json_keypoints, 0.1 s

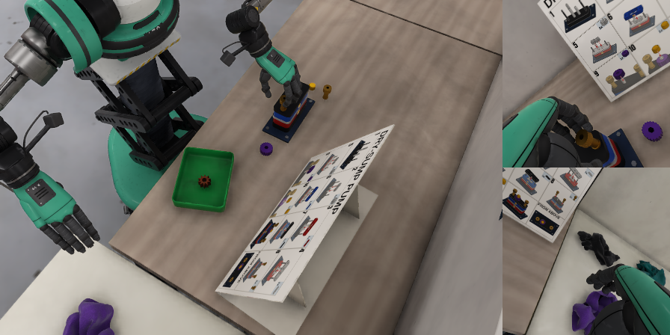R 464 -479 207, 0 0 -100, 100 0 0, 96, tips 15 -12 123, 21 106 124, 4 106 125, -13 107 122, -28 104 102. L 517 86 133, 3 1 -100, -98 -22 -4, 41, tips 15 -22 124, 22 -75 126, 3 -82 127, -13 -71 121, -27 -74 109. Base. Camera 953 -507 997, -34 39 -86, 74 67 1
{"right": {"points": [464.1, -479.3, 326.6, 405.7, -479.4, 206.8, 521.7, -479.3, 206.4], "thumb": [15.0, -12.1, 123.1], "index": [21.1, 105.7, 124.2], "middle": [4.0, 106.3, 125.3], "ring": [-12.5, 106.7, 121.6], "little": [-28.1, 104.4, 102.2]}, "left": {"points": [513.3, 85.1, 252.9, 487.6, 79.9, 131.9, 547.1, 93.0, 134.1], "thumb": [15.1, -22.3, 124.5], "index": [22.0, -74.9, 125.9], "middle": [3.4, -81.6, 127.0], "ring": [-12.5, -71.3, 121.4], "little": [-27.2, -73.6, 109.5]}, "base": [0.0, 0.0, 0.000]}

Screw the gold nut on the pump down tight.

{"right": {"points": [461.9, -479.8, 327.5, 403.7, -479.8, 207.5, 519.7, -479.7, 207.4], "thumb": [14.9, -12.0, 123.1]}, "left": {"points": [512.3, 70.4, 251.5, 493.4, 66.8, 130.9, 537.5, 76.4, 132.2], "thumb": [15.0, -21.7, 124.5], "index": [21.1, -61.6, 122.9], "middle": [4.4, -62.6, 123.0], "ring": [-12.6, -71.5, 121.4], "little": [-27.2, -73.8, 109.5]}, "base": [0.1, 0.1, 0.000]}
